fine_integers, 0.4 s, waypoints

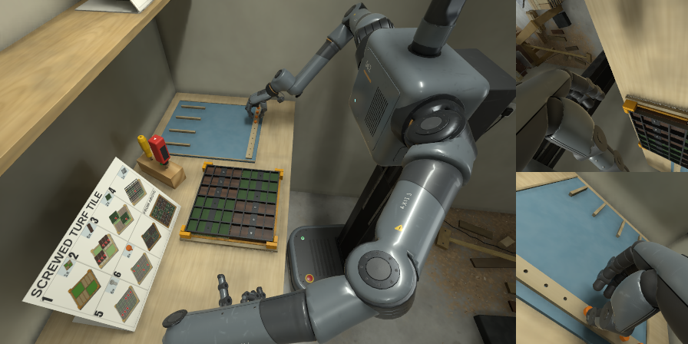R 410 -441 935, 7 -2 -100, 99 -14 7, 24, tips 17 27 124, 25 67 125, 6 67 125, -13 40 67. L 486 367 1037, -3 -97 -24, 76 -18 63, 94, tips 17 8 123, 29 -101 125, 6 -103 125, -13 -40 67. Base. Camera 448 561 1726, -3 -63 -77, -100 5 0
40986,-44106,93512,23235,20219,656,2409,1688,2650,12371,2533,6710,12506,560,6709,12490,-1310,4017,6668,48567,36715,103726,16958,7561,-6365,9362,1734,818,12278,2859,-10136,12456,560,-10253,12456,-1310,-4025,6684,0,0,0

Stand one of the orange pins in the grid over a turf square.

40118,-44872,91396,23341,20115,630,2308,1676,2610,12361,2485,6750,12496,560,6732,12517,-1314,4016,6654,48651,36687,103670,16959,7563,-6365,9395,1725,807,12280,2849,-10238,12483,560,-10298,12464,-1319,-4054,6686,1,-1,3
